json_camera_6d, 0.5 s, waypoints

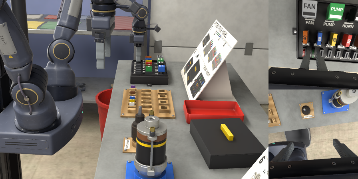R -84 -88 1073, -2 93 36, -7 36 -93, 110. L 21 -152 1859, -2 93 36, -2 36 -93, 16. Base. Camera 596, 2 -93 -36
{"right": {"position": [-0.084, -0.088, 1.073], "rotation": [0.997, 0.045, -0.059, -0.071, 0.356, -0.932], "gripper": 0.110}, "left": {"position": [0.021, -0.152, 1.859], "rotation": [1.000, 0.026, -0.013, -0.021, 0.358, -0.934], "gripper": 0.016}, "base": [0.000, 0.000, 0.000]}

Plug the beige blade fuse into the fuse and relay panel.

{"right": {"position": [-0.085, -0.088, 1.073], "rotation": [0.997, 0.046, -0.059, -0.071, 0.357, -0.931], "gripper": 0.110}, "left": {"position": [0.016, -0.150, 1.788], "rotation": [1.000, 0.026, -0.013, -0.021, 0.356, -0.934], "gripper": 0.016}, "base": [0.000, 0.000, 0.000]}
